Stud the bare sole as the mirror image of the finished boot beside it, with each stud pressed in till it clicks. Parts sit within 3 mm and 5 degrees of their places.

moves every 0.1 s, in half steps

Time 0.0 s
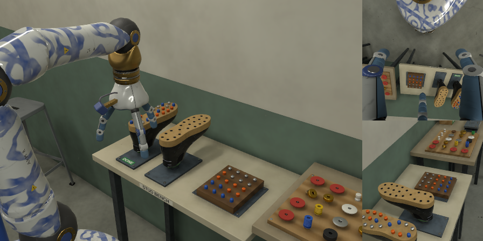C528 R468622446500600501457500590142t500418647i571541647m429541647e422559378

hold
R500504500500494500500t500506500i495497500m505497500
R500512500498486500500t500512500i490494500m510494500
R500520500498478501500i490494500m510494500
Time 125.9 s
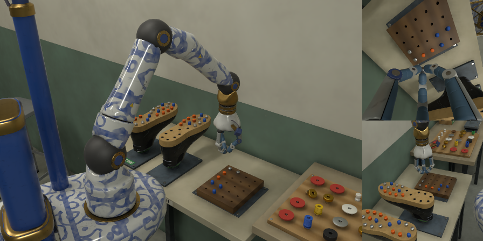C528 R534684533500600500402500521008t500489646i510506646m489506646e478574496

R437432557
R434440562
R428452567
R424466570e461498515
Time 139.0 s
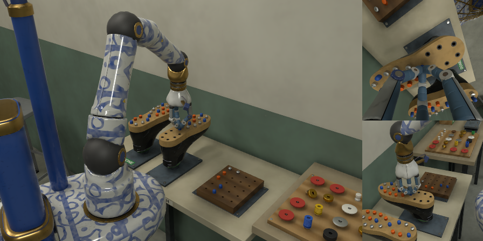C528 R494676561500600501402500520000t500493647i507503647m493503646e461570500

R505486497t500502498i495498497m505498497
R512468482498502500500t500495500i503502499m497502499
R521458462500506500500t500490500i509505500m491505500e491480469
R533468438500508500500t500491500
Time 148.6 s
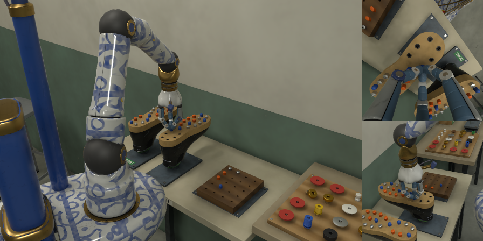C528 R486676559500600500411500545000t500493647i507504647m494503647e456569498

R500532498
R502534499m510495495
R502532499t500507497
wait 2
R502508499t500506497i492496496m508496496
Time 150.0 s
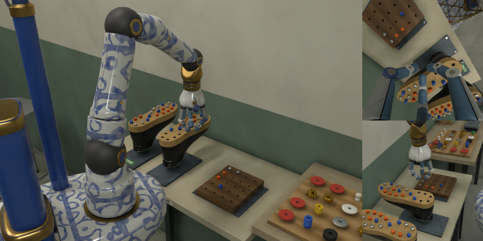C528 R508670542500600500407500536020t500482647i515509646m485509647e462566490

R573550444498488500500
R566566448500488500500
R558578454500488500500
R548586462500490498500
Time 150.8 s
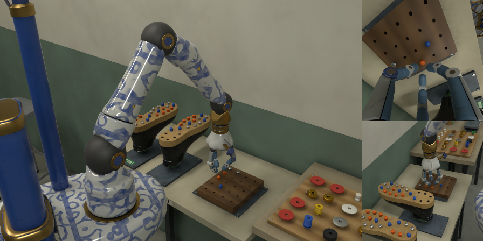C528 R529702525500600500402500521020t500482647i516509647m485509647e483578499

R500544498
R498530500
R498518500
R500508500
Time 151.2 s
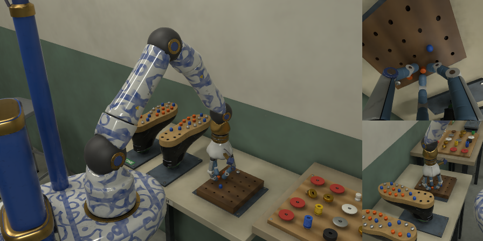C528 R529709525500600500402500521020t500482647i516509647m485509647e486582502

hold
hold
Rt500505500i496498500m505497500
hold
Rt500505500i496498500
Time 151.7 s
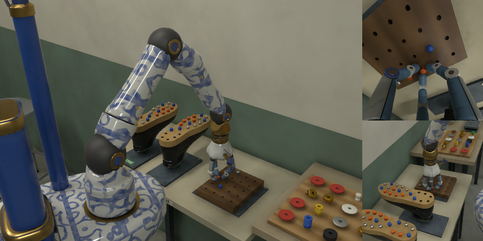C528 R529710525500600500402500521016t500484647i514508647m486508647e487582501

Rt500505500i496497500m505497500
Rt500505500i499500500m501500500
Rt500501500i498499499m503499499
Rt500504497i493496496m507496496
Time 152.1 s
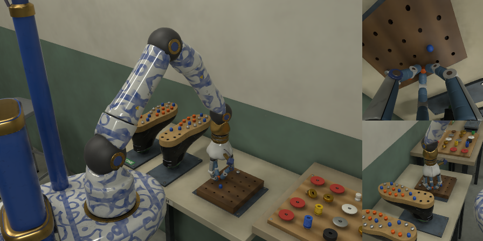C528 R529710525500600500402500521010t500488647i513508647m489507647e487582501

Rt500506495i489493493m511493493
R500496500t500508495i488493493m512493493
R500488500
R500474500
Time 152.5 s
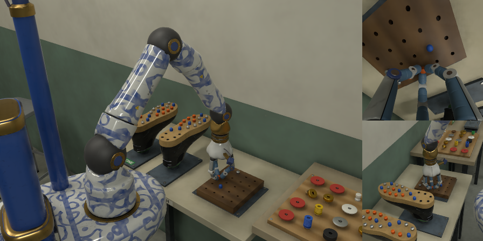C528 R529709525500600500402500521008t500488646i511506646m490505646e486582501

R500460500
R498448501m511495494
R494436507
R485426513
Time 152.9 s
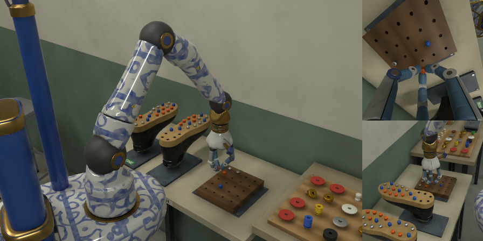C528 R529700525500600500402500521008t500488646i511506646m490505646e481576497

R473418520
R462418530e445466479
R454422536
R447428541
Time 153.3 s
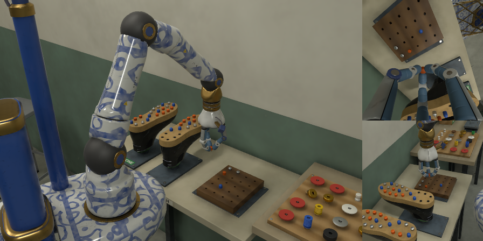C528 R522682531501600500402501521008t500488646i512506646m490505646e469568492

R442436544
R435450550
R429466555
R429484555
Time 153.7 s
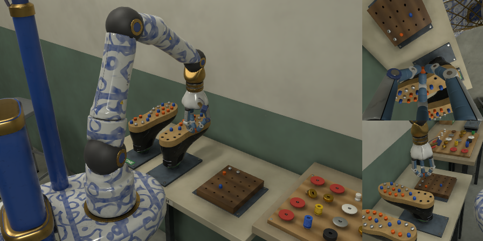C528 R506668543500600500402500521008t500488646i512506646m490505646e461565489

R433502550
R447516539
R467522525
R485520513
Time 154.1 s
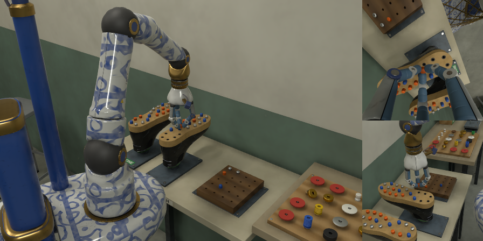C528 R495671551500600500402500521008t500488646i512506646m490505646e459566492

hold
R500502500500498500500
hold
R500500500500500500500
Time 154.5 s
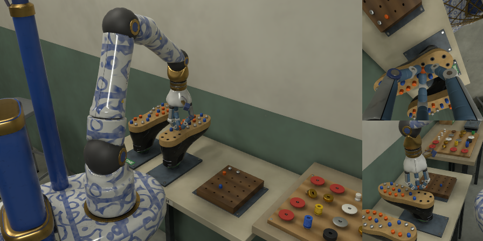C528 R494672552500600500402500520008t500488646i512506646m490505646e459566493

hold
hold
R500512500
R500522500
R500524500
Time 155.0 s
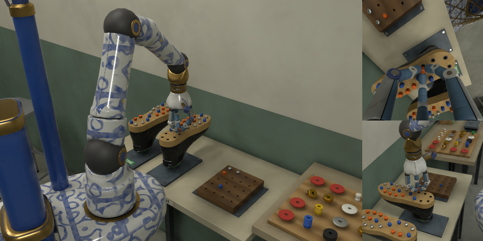C528 R494675552500600500402500520008t500488646i512506646m490505646e459567494

R500518498
R500508500
R500502500
hold
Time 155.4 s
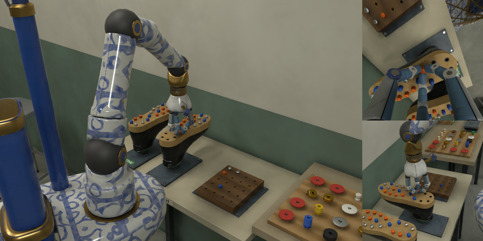C528 R494677552500600500402500520008t500488646i512506646m490505646e460568495

hold
R500500500t500505498i491496496m508496496
R500502500t500502500i497499499m503499499
Rt500499500i501500500m499500500
Ri501501500m499501500
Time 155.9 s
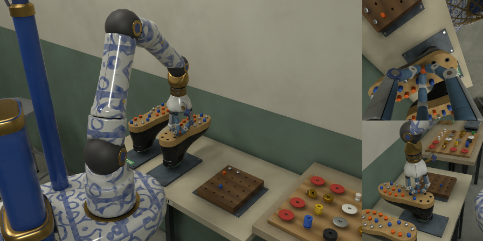C528 R494678552500600500402500520010t500487647i512507647m490506647e460568496

Rt500498499i502501499m498501499
Rt500498500
Rt500498500i502501500m498501500
R500498500i501501500m497502500
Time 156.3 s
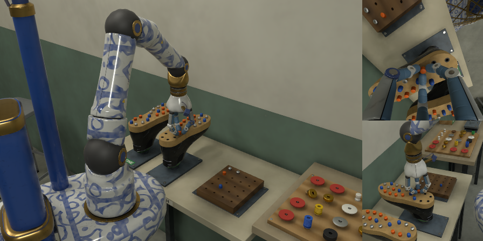C528 R494678552500600500402500520014t500485646i514508646m488507646e460568496

R500488500t500498500
R500478500m498501500
R500482500
Ri500500501
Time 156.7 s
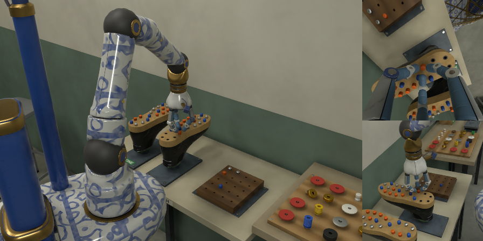C528 R494674552500600500402500520017t500483646i515509646m485508646e459567494

Rt500499501
hold
Rt500502501i498499500m501499501
Rt500505500i495497500m503498501
Rt500506500
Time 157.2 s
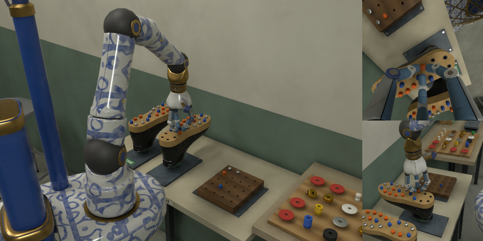C528 R494674552500600500402500520013t500486647i512507647m487507647e459567494

Rt500506500i495497500m505497500
Rt500506500i495497500m505497500
Rt500506500i495497500m505497500
Rt500506499i495497499m506497499
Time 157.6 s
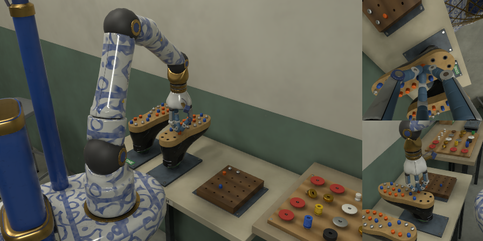C528 R494674552500600500402500520001t500492647i507504648m492505647e459567494

Rt500502499i498499499m502499499
R500502500t500505498i494496497m506497497
R500512500
R500520498t500505498i494496497e497506514
R502528500
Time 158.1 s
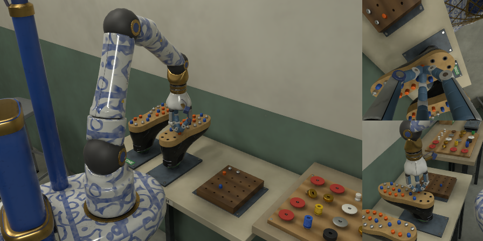C528 R494675552500600500402500520000t500493647i506504646m493504647e459567495

R501534502t500507496i492495496m508495495
R503534503
hold
hold
R503510503
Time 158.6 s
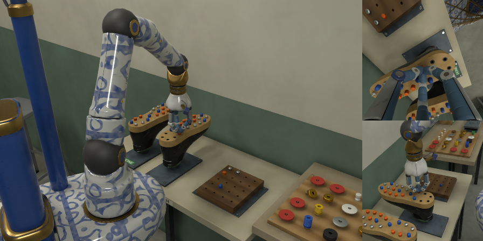C528 R494676551500600500402500520000t500494646i506504645m493504647e459567495

R505486503t500502498i496497499m504497497
R524468495500504500500t500494500i504501500m497502499
R543458484500506500500t500489500i509504500m492505500
R570472476500508500500t500490500i509505500
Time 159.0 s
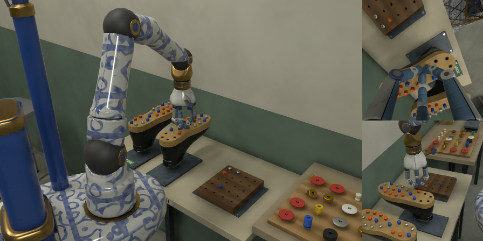C528 R497671551500600499402500522002t500491646i507504646m492504646e460567493

R592492469500510500500m494504501
R599514466500510500500
R595530465500510498500
R590544466500512498500
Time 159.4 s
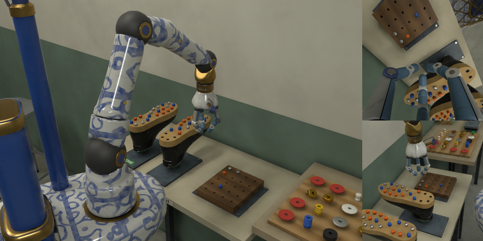C528 R519672543500600499404500530019t500482646i515509646m485509647e468569495

R586554469500512498500
R581562470500512500500e553538529
R576568473500512500500e555544530
R570576474500512498500e556548524
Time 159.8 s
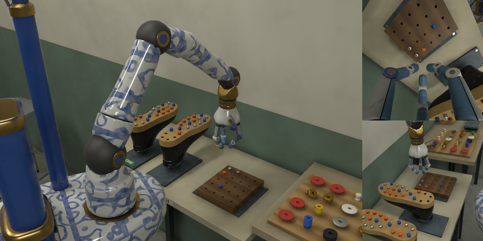C528 R537686536499600499408499538019t500482646i515509646m485509647e481578501

R561580478500510498500e555550519
R543576486500508498500e545546519
R523570491500508498500e533538516
R509558496e521528513
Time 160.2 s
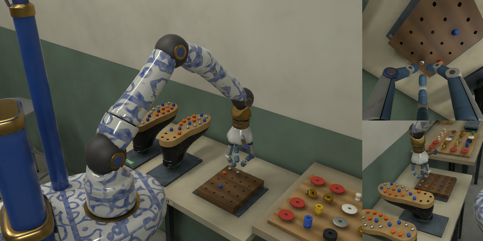C528 R547702533499600499411500545019t500482646i515509646m485509647e491589505

R502544499e514520510
R500530502e509514506
R498518500e505508505
R500508500e500502502
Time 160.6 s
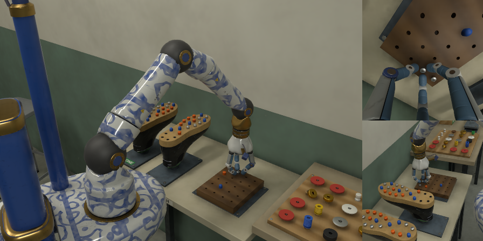C528 R548710532500600499411500545019t500482646i515509646m485509647e494592507

hold
Rm499500500
hold
Rt500502500i498499500m501499500
Rt500504500i496498500m503498500
hold
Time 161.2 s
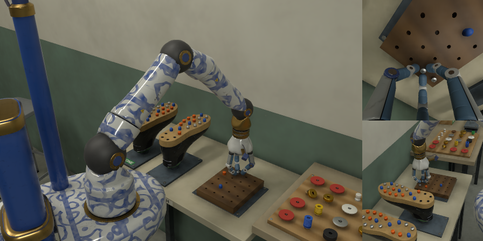C528 R548710532500600499411500545015t500485646i513508646m487508646e494592507

Rt500504500i496498500m503498500
Rt500504500i496497500m503498500
Rt500504500m503498500
Rt500500499i499499500m500499500
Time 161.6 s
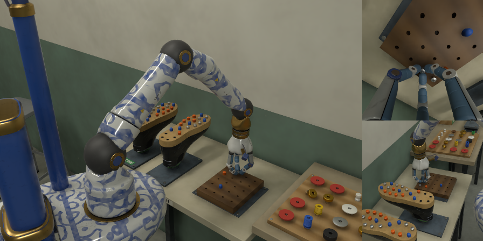C528 R548710532500600499411500545010t500488647i511507647m488507647e494592507

Rt500503498i495497497m504497497
Rt500506497i491495495m508495495
R500502500t500508496i489494493m511494494
R500500500i490494494m510495495
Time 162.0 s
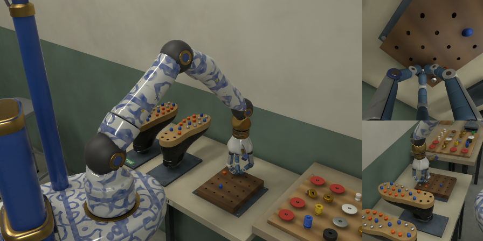C528 R548710532500600499411500545008t500488646i510506646m489506646e494592507

R500492500
R500482500
R500468500
R498454500
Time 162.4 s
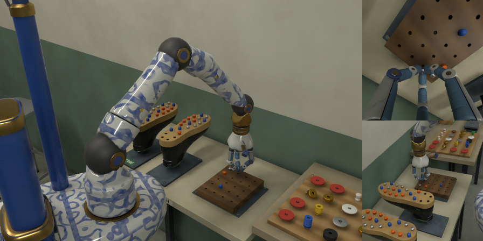C528 R548705532500600499411500545007t500488646i510506646m489506646e493590506

R491442502
R482430506
R466424512
R449424516500500500500
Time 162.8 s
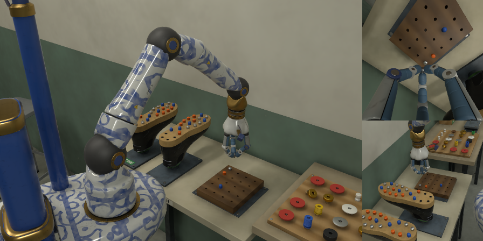C528 R542689534500600500411500545007t500488646i510506646m489506646e486582502

R436430520e440456486
R431436522
R425442523
R420448524
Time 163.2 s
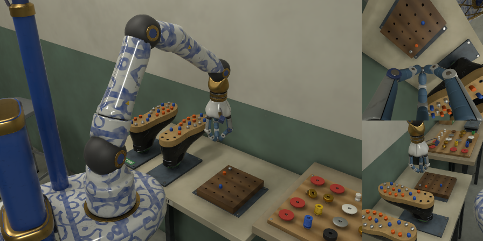C528 R526676539501600500411501545007t500488646i510506646m489506646e472572497

R417456527
R415464529
R411474528
R409482528
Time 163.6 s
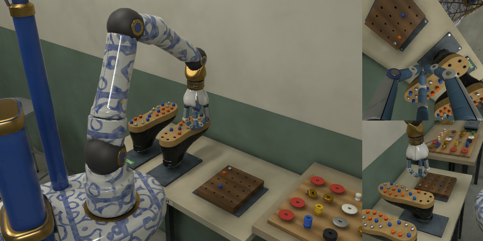C528 R509669545500600500411500545007t500488646i510506646m489506646e462567492

R407492529
R407500527
R415506527
R426512524
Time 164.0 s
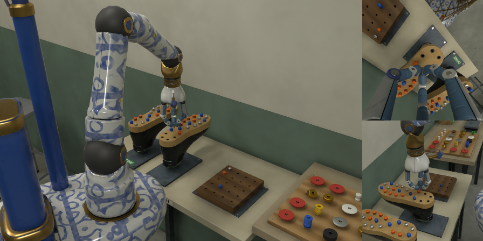C528 R489669551500600500411500545007t500488646i510506646m489506646e455565490

R449518516
R469520509
R487512503
hold
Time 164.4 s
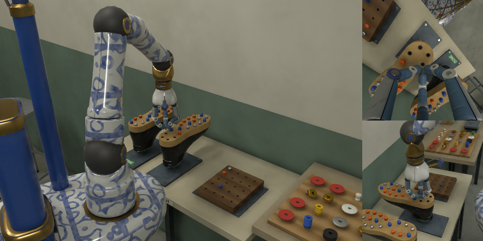C528 R481672554500600500411500545007t500488646i510506646m489506646e453565492

hold
hold
R500500500
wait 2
R500512500
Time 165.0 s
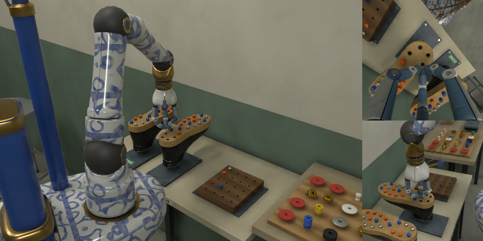C528 R481672554500600500411500545007t500488646i510506646m489506646e454565492

R500524500
R500524500
R500518498
hold
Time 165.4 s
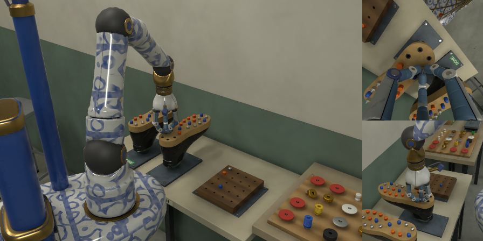C528 R481677553500600500411500545007t500488646i510506646m489506646e454566494

R500502500
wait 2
Rt500510495i487491492m514493492
R500500500t500520488i475484480m526486480
R500506500t500531478i464479464m536480464e492502506
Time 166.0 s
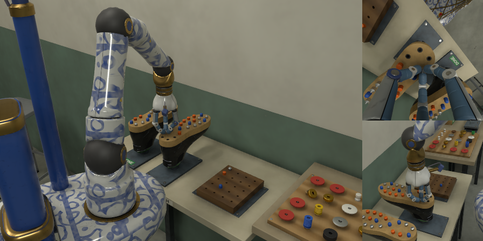C528 R481677554500600500411500545006t500489645i510505646m490506645e454566495

R500514500t500531476i463479462m536479463
R500520500t500528479i466480467m532481469
R500530500t500522485i470483474m528483475
R500532500t500517489i474485479m524485480
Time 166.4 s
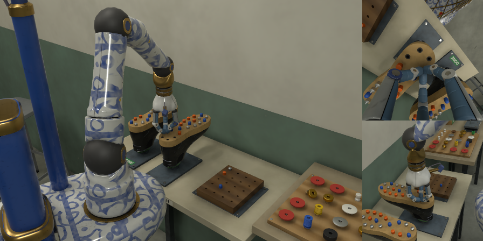C528 R481678554500600501411499545001t500493643i508504644m493505644e453567495

Rt500514492i478488484m520487485
Rt500511495i482490489m516490490
Rt500507497i487493492m511493493
R500528500t500504499i492496496m507496497
R500514500t500502499i497498499m503498499
R500500500t500500499i499500500m500499500
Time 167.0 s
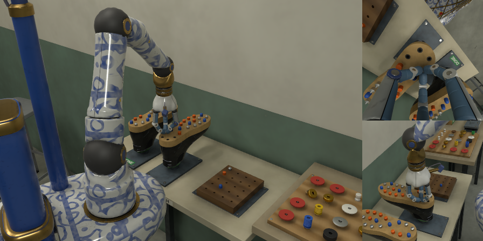C528 R481678554500600500411500545003t500491644i509505644m492506644e453567495

R500498500t500499500i501500500m499500500
R500496500t500499500
R500486500t500499500i501500500
R505474497
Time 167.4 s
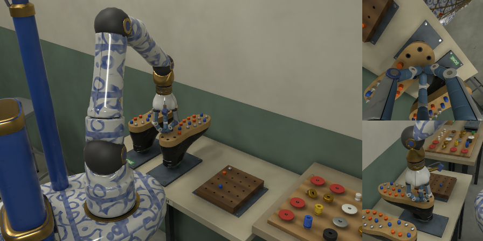C528 R481676554500600500411500545006t500490644i510505644m491506644e453566494

R523466489t500497501i503502501m497502501
R548464481t500495502i504503501m495502501
R575472471t500494503i504503502m495502502
R593486463
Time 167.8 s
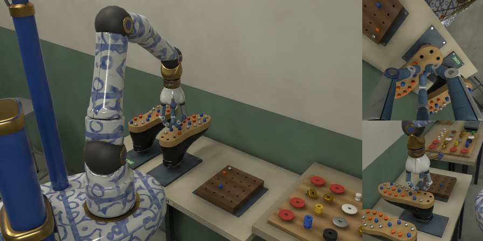C528 R491669549500600500411500545014t500485645i513507646m487508645e456565490

R600502460t500497501m498501501
R602516461i501501500
R598532462i501501500
R591548462m499501500
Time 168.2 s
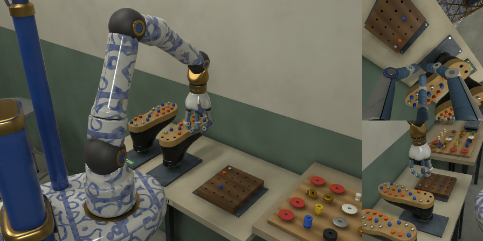C528 R513672541499600500411499545018t500482646i515509646m485508646e464567492

R582564466e547532534
R573576470e551538537
R564586474e556542534
R553592478e558546532
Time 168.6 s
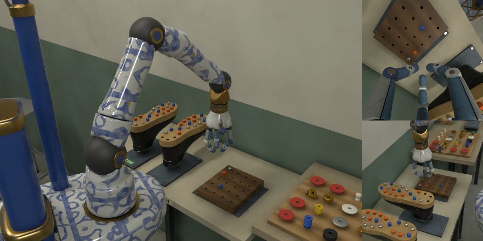C528 R530688534499600499411500545019t500482646i515509646m485509646e477576500

R534586486e549542528
R516576494e538538523
R505560497e524530518
R500544500e517522514
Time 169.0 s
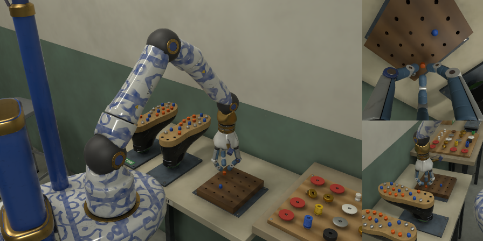C528 R535705532500600499411500545019t500482646i515509646m485509646e486584505

R500530502e510516509
R500518500e507510506
R500508500
R498502500
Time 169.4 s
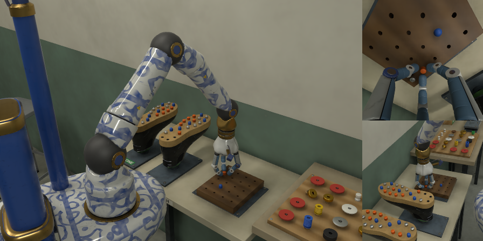C528 R535710532500600499411500545019t500482646i515509646m485509646e488587506

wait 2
Rt500502500i498499500m501499500
Rt500504500i496498500m503498500
hold
Rt500504500i496498500m503498500
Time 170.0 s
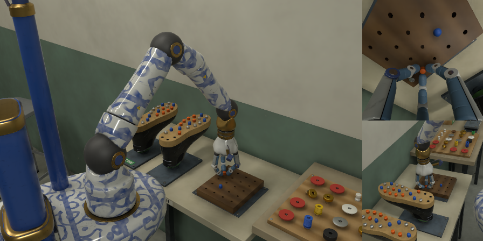C528 R535710532500600499411500545014t500486646i513508647m487508646e487586506

Rt500504500i496497500m504498500
Rt500504500i496497500
Rt500499500i500499500m501499500
Rt500503498i495497497m503498498
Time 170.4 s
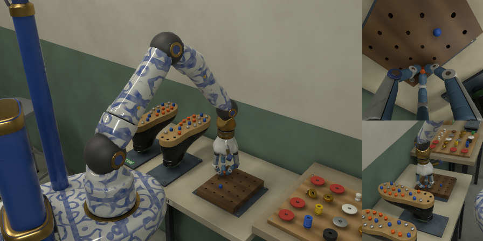C528 R535710532500600499411500545010t500487647i511507647m488507647e487586506

Rt500506496i491495494m508495495
Rt500510495i488493493m510494494
Rt500509496i489494494
R500492500i490494494
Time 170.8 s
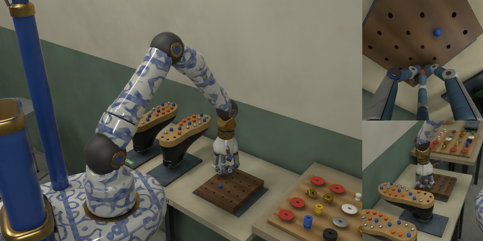C528 R535710532500600499411500545008t500488646i510506646m489506646e487587506

R500480500
R500466500
R500454500
R493440502
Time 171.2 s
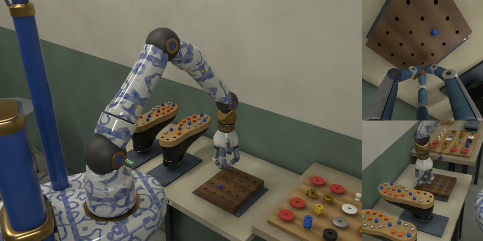C528 R535701532500600500411500545008t500488646i510506646m489506646e485583504

R486428505
R471420509
R456416514
R442418519e439460471
